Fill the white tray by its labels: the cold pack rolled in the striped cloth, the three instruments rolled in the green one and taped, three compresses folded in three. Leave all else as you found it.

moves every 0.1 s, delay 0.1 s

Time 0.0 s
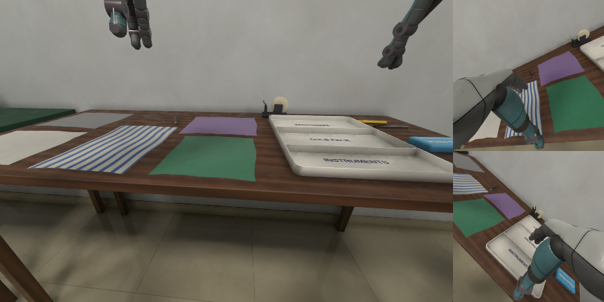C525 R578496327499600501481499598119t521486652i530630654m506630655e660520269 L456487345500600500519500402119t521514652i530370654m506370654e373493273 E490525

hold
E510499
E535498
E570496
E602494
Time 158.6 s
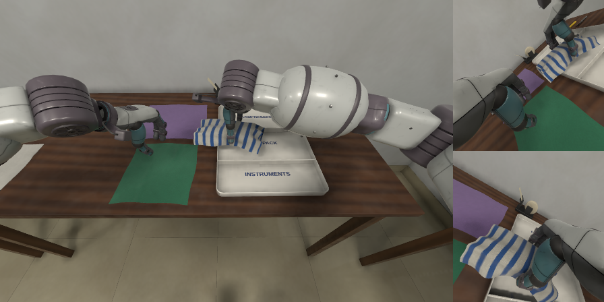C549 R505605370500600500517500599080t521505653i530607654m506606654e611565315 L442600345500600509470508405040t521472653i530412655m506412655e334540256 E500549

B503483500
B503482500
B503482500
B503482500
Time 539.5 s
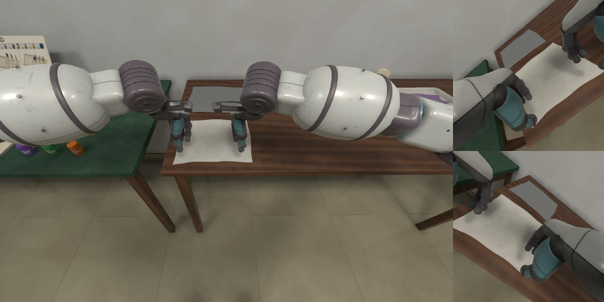C549 R511612358503598483489518598039t521529653i530588655m505588654e623561308 L460612356499598482490482402039t522472653i530412655m506412654e353552288 E500549

R500525498 L500525497e501508499
R500523499 L500523499e501508499
R500520500 L500522500501500500500
R500517499 L500518499
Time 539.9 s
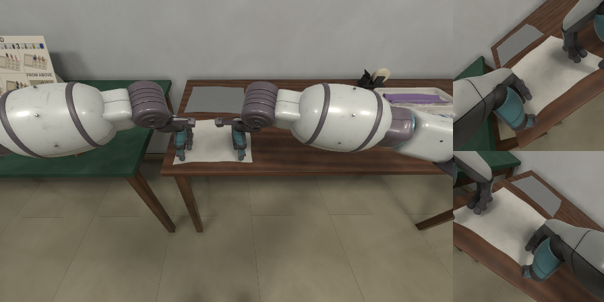C549 R511622357502598483489517598039t521529653i530588655m505588654e623565306 L460622355499598482491482402039t522472653i530412655m506412654e353556287 E500549

R500511499 L500512499
L500506500
R500503499500499500500
hold
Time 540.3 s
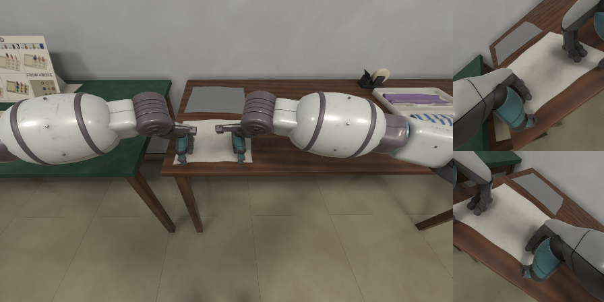C549 R511626357502599483489517598039t521529653i530587654m505588654e623568306 L460627355499599483491483402039t522472653i530413654m506412654e354559287 E500549

Ri500501500 Li500499500
L500503499
R500503497i500502501 L500503497i499498501
R500503495 L500503495
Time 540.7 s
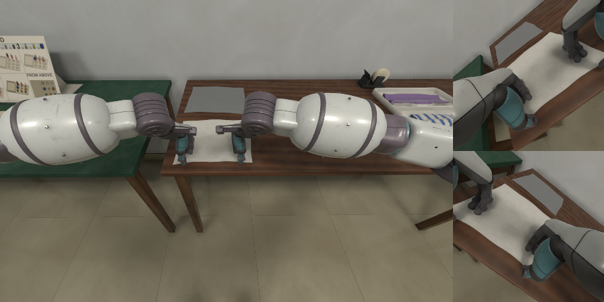C549 R511626357502599484488517598038t521529653i530587654m505588654e624568306 L460627355499599484491484402039t522472653i530413654m506412654e354559287 E500549

R500503491500500500500 L500503492i500498501
R500504489 L499504489499500501500
R500504487 L499504488500500501500
R501504487 L499504488
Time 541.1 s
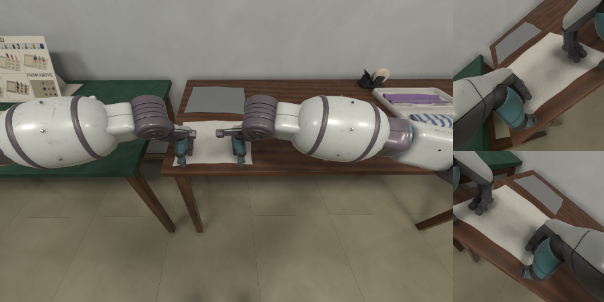C549 R511626354501599485488515598039t521529653i530589655m505588654e625568305 L460626352499599485491485402040t522472653i530411655m506412654e353559286 E500549

R501504489499500499500 L499504490
R501504492 L499504493i500501500
R500504496
R500504498499500500500i501499500
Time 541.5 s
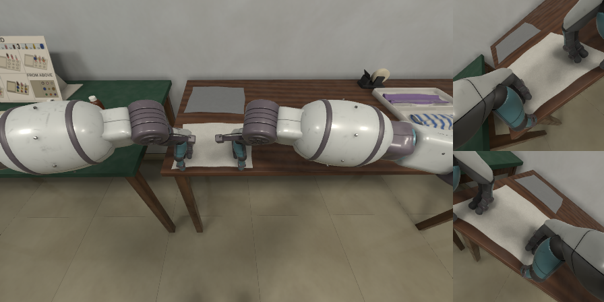C549 R511626351502599485488515598039t521529653i530589655m505588654e625569304 L460627349499599485491485401040t522472653i530411655m506412654e352560284 E500549

hold
hold
R502505494504500500500 L498505494503500500500
R503506489509500501500e509504491 L497506490507500499500
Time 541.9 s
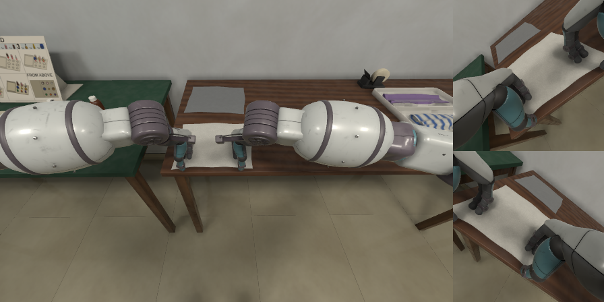C549 R511626350501599486488514598039t521529653i530588655m505588654e626569304 L460627348499599486491486401040t522472653i530412655m506412654e352560284 E500549

R503508486513500501500e511507488 L496508486512500499500e489505483
R502509487515500501500i499500499e509512487 L497509487515500499500
R502509488516500501500e508515486 L498510488517500499500
R501510489517500502500t501499500e507517486 L498510490517500499500i500502499
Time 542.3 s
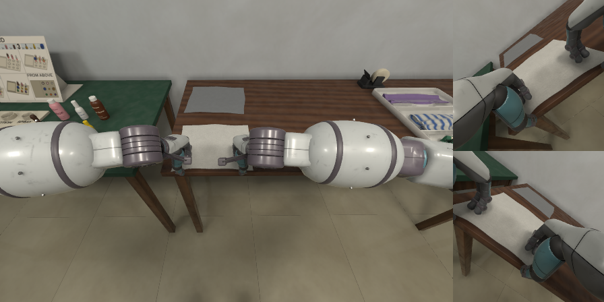C549 R511628347499600504488496599040t521529653i531589655m505588654e629572299 L460628345500600502490502400040t522472653i530410655m506412654e348561278 E500549

R501509490516500502500 L499510491516500499500i500503499
R501509491515501502500m500501500 L499510492515499499500i500504499
R500509494514501502500t500502500i500501501m500499500 L499509493515499498500
R500509495513500502500t500507499i500498500m500497500 L499509494514500498500t500499500i500501500m501500500
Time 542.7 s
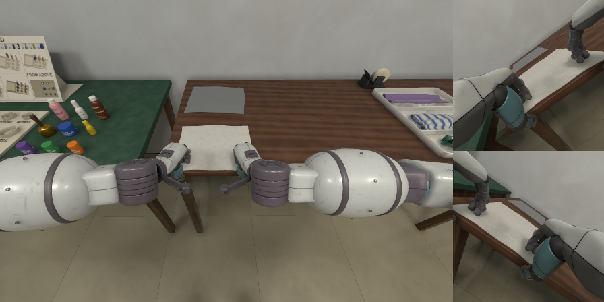C549 R512630344497595530489469595042t522528653i530588654m505591654e632579294 L459630342502596529491529405040t522472653i530413654m506410654e345567271 E500549

R500508496511500502500t500502500i500499500m501500500e502512491 L499508495513500499500i500499500
R500507496510500501500t500502500i500496500e501510493 L499507497511500499500t500494499i500502500m500502500
R500506498509500501500t500501501e500509494 L499505499510500499500t501487498i500507499m500505499
R500504499509500501500t500502500i500496500m499500500 L499504499509500499500t501486497i500509498m500506498
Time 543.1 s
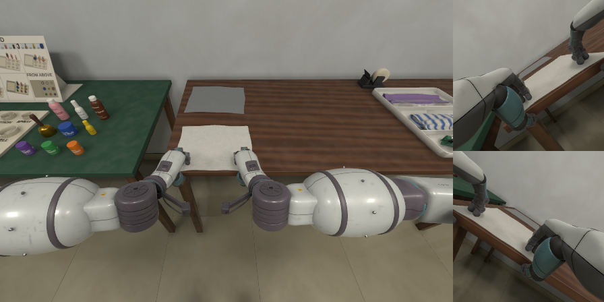C549 R512631343495589546489454588038t522531653i530588655m506592654e633584290 L460631341504589546491546412037t522469653i530413654m506410654e344573266 E500549

R500504498509500501500t500503500i500501500m499500500 L499504498509500499500t499502501i500500501m500502500
R500504497508500501500t500503499i500496499m500498500 L500504498508500499500t499506501i500497501m500503501
R500503497508500501500t501510497i500492498m500496499 L500503498508500499500m500503501e501507496
R500502497508500501500t500501500i500496500m500498500 L500503497508500499500m500504500
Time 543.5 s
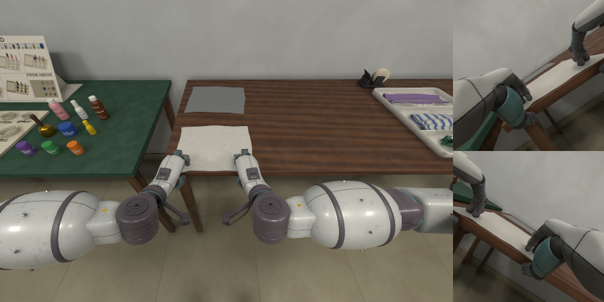C549 R512632343494583555490444582035t522534653i530588655m505592654e633588287 L460632340505583555492556417032t521466653i530415655m506413654e344577262 E500549

R500502496507500501500t499500501i500497500m500495500 L499502497507500499500m500505500
R500501496506500501500t499493502i500503501m500493501 L499502497506499500500m500505500
R500501497506500501500m500490500 L500501497506499500500m500506500
R500501498505501501500m500489500e498504499 L500501497505500499500m500506499
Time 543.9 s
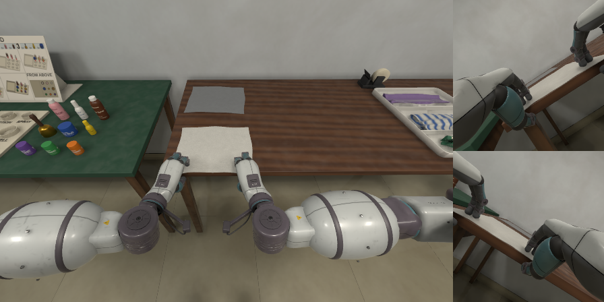C549 R511632341492577564491436576029t521535653i530584654m506586654e633592285 L460632339506577564493564423034t521469653i530413655m506416655e344580261 E500549

R500501497505501500500t501506499i500495499m500501499 L500502497505500499500m500506499
R500501497504500500500t501508499i500494499m500501499 L499502497504500500500t501497500i500503500m500502499
R500502498t501508499i500494499m500502499 L499502498503500500500t501490498i500507498m500504498
Rt500505499 Lt500498500i500503500m500501499
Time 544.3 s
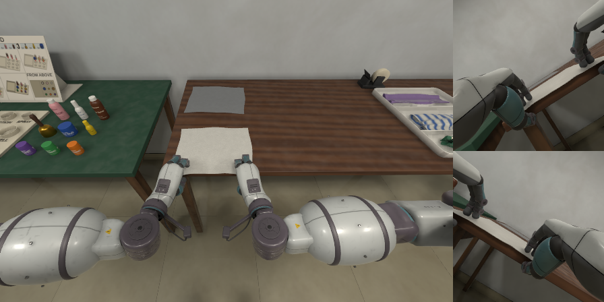C549 R512632340492572569491430571023t522538653i530581654m506583654e633594284 L460632338506572569493570429030t521468653i530414655m506420655e344582259 E500549

Rt499497501i500501501 Lt500497500i500504500
Rt499500501i500498501m500496501 Li500505501
Ri500497501 Li500504500
Ri500495500m500495500 Lt500497500i500505500m500500501
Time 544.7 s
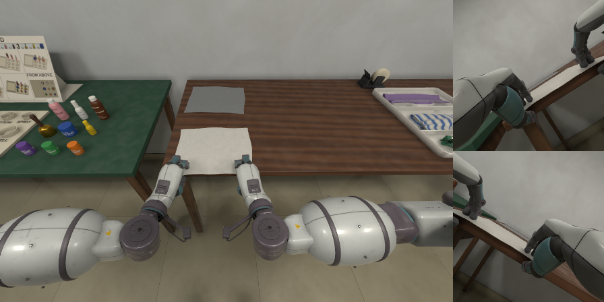C549 R511632340492572569492430571022t522539653i530581655m506581655e633594284 L460632338506571570493570429023t522464653i530420655m506420654e344582259 E500549

Rt500503499i500496499m500498499
R500501500500500500500t500506498i500494498m500496498 Lt500497501
Lt500499500m500502499
Rt500505499 Lt501491497i499510497m500505498
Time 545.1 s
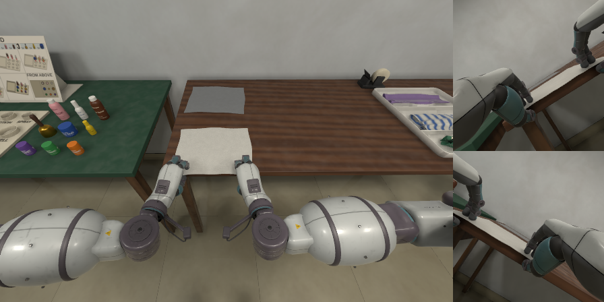C549 R511632340492571570492430571014t522544652i530577654m505578654e633594284 L460632338507571570493570429020t522461653i530421655m506420655e344582259 E500549

R500502500t500502500 Lt500499500i500502499m500503499
Lt500498500i500504499m500501500
Lt499499500i500504499m500501500
R500501501498500500500t500499500i500498500m501500500 L500500501498500500500t500499499i500503499m500500499
R500498502496500500500t500493501i500502500m500503500 L500498502496500501500t500504500i500499500m500497500
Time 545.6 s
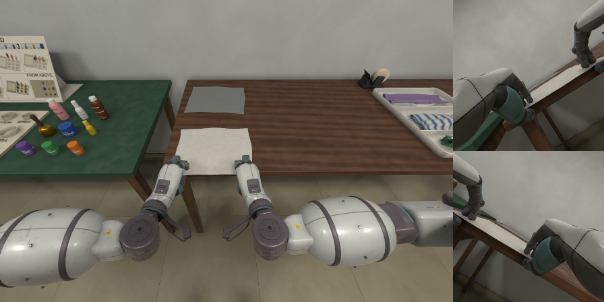C549 R511632340492571570492430571011t522546652i530577654m505578654e633594284 L460632338507571570493570429015t522457652i530423655m506422654e344582259 E500549

R500496504496500499500t500488501i500506500m500506500 L500496504496500501500t500510501i500494500m500494500
R499495506t500487501i500507500 L501494506497500500500t499511501i500492500m500494501
R499494506m500504501 L501494506
R499494503t500498500i500501500m500500501 L500494503t500502500i500499500m500501500e500495504
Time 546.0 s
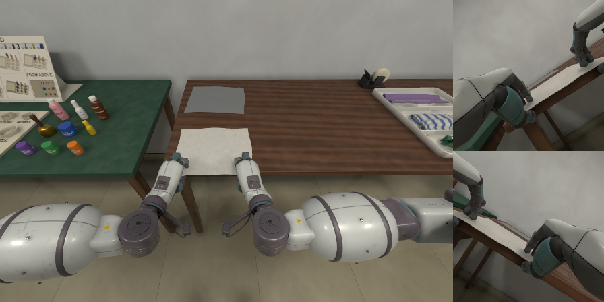C549 R511631341492574567491433574026t522536653i530582654m506583654e633592285 L460631339506574567493567426027t522465653i530419654m506417654e344581260 E500549

R500495501t500500501 L500494501m500501500
R500495500t500501500i500501500m500499500 L500495500i500499500
R500496500t500503500i500498500m500497500 L500496500t500500501i500502500m500503500
R500498498t500504499i500499500m500498499e500497502 L500498499t500498500i500501500m500501500
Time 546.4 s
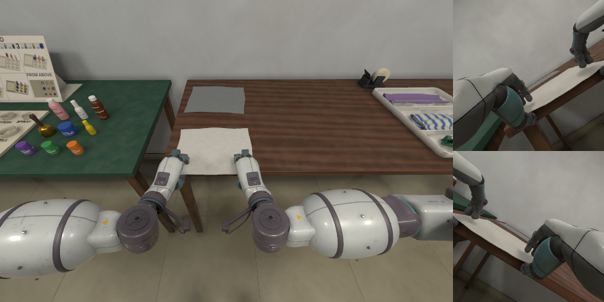C549 R511629342492574567491433574030t521533653i530583654m506583655e633591285 L460628340506574566493567426030t521468653i530417654m506417654e344579261 E500549

Rt501510498i500495499m500497499 L500499498t500494499i500504499m500501499
R501500498t501517496i500491498m500495498 L500501497t501493498i500504499m500501499
R501501497t501511497i500494498m500497499 L499502497t500494499m500502500
R500501498t500503499i500499500m500499500
